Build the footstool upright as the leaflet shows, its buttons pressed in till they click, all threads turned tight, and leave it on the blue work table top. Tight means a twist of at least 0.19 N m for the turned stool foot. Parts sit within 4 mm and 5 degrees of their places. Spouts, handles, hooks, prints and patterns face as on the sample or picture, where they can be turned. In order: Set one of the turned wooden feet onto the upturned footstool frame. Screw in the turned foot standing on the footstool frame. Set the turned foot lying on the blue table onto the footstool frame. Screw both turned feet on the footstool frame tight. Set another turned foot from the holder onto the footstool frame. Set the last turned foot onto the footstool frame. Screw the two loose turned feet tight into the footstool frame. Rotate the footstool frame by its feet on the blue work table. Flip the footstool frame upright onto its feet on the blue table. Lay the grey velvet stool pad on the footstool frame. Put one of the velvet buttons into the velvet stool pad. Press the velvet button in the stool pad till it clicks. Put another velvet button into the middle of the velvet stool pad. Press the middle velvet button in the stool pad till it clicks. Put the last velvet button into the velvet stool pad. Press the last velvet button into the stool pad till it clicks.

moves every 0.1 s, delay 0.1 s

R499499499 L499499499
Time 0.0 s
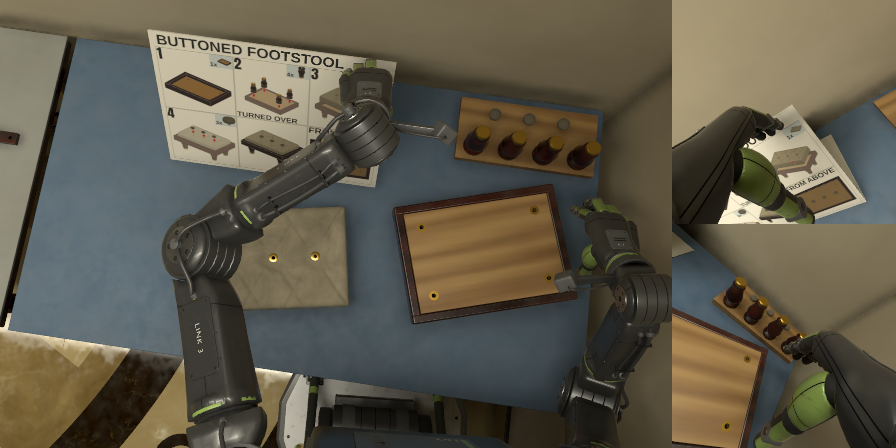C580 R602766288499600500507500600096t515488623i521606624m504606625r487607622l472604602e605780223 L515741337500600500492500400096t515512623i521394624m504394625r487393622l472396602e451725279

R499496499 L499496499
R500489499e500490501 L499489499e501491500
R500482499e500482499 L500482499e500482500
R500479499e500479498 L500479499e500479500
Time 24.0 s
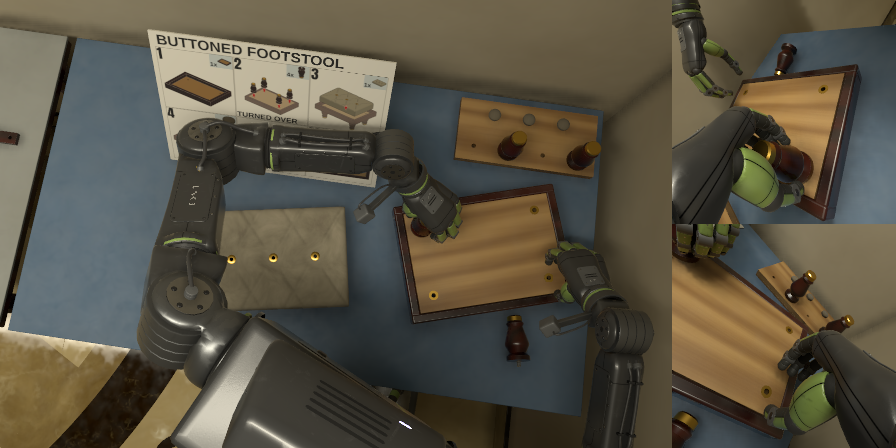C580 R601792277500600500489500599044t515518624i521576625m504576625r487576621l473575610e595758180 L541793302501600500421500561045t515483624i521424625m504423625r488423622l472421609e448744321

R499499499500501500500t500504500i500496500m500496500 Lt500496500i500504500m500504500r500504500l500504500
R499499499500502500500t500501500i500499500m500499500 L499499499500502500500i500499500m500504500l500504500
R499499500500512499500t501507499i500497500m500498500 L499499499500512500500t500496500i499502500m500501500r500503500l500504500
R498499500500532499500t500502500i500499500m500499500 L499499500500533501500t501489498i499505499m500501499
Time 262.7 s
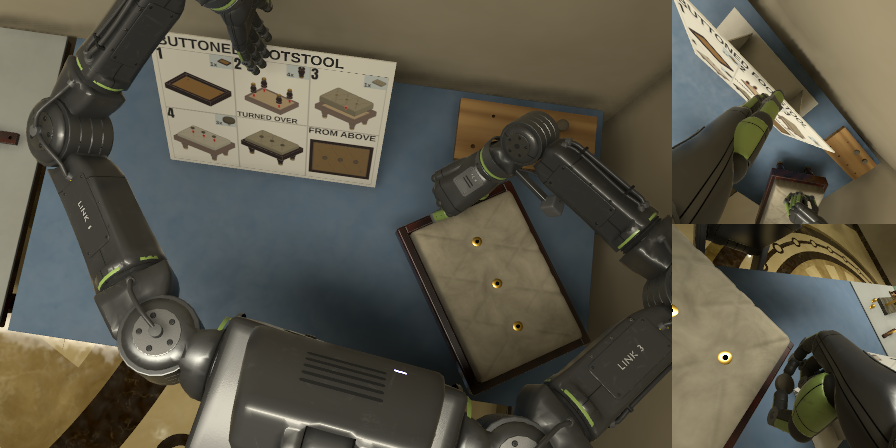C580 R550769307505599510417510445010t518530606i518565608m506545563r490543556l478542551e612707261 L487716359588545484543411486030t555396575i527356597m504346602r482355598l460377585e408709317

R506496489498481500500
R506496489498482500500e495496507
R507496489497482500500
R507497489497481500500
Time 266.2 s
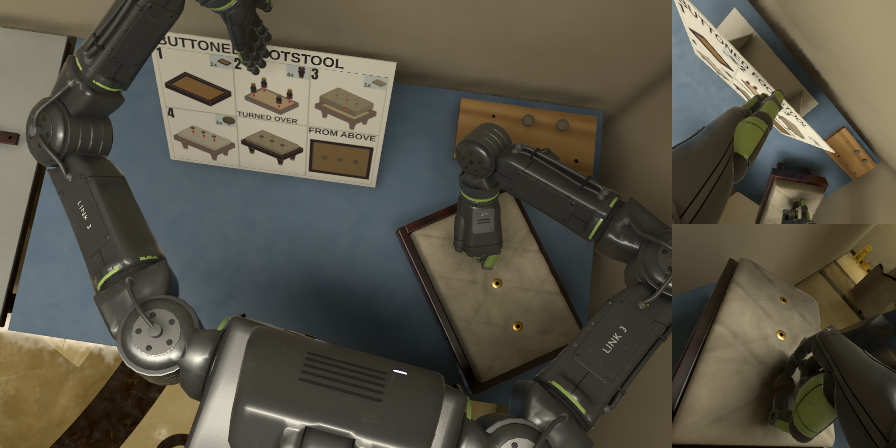C580 R559774292500600500511500401010t517530606i518565608m506545563r490543556l478542551e606706269 L487716359588545484543411486030t555396575i527356597m504346602r482355598l460377585e408709317

R500503498
hold
R500499499t501505498
Rt501506498
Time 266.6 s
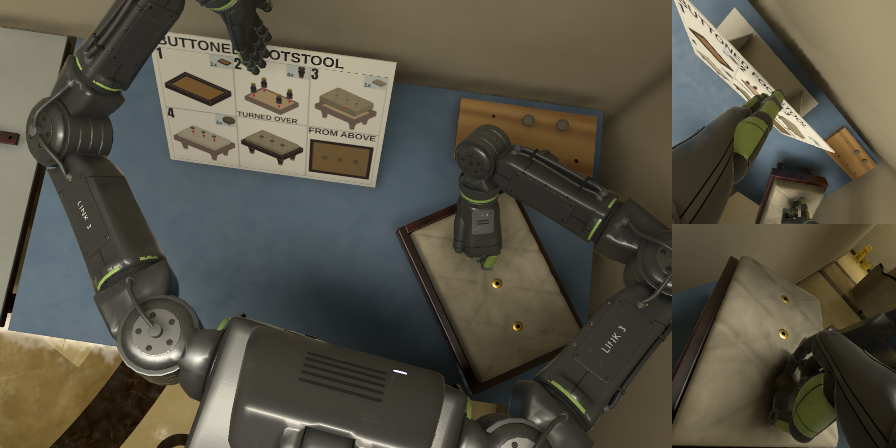C580 R559775292500600500511500401010t517530606i518565608m506545563r490543556l478542551e606706269 L487716359588545484543411486030t555396575i527356597m504346602r482355598l460377585e408709317

hold
hold
hold
hold
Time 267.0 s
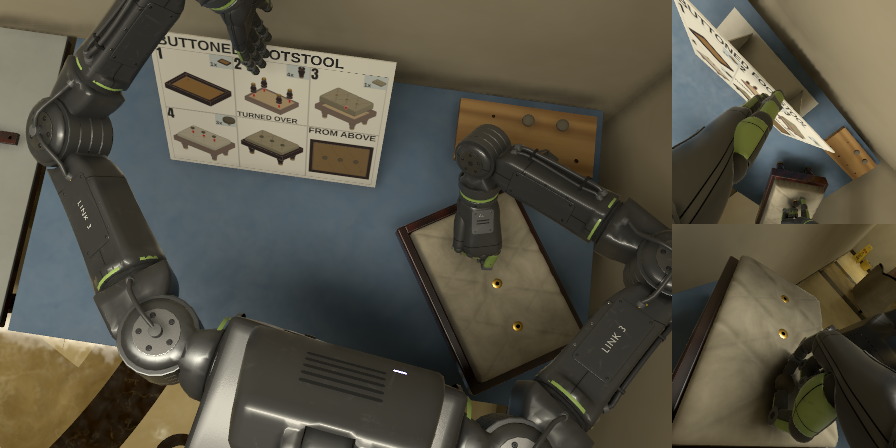C580 R559775292500600500511500401010t518530606i518565608m506545563r490543556l478542551e606706269 L487716359588545484543411486030t555396575i527356597m504346602r482355598l460377585e408709317

Rt501505498
Rt500502499i500498499
Rt500499500i500501500
Rt500497500i500503500
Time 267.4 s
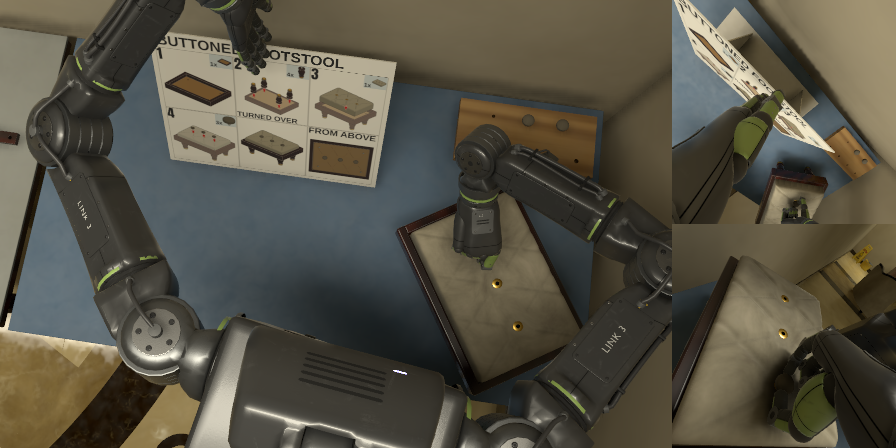C580 R559775292500600500511500401010t518530606i518565608m506545563r490543556l478542551e606706269 L487716359588545484543411486030t555396575i527356597m504346602r482355598l460377585e408709317

Rt499495501i499505500
Rt499495500
hold
hold
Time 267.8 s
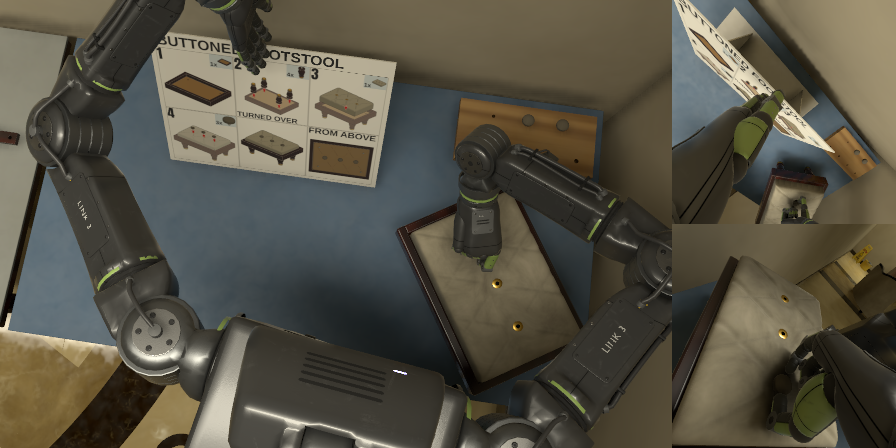C580 R559775292500600500511500401017t517525607i517569608m506545563r490543556l478542551e606706269 L487716359588545484543411486030t555396575i527356597m504346602r482355598l460377585e408709317

Ri500501500
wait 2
R500498499
R499496499t500502500i500498500m500499506r500498505l500498504
R498494499t501505500i501495500m500499511r500497510l501497509
R499494498r500498509
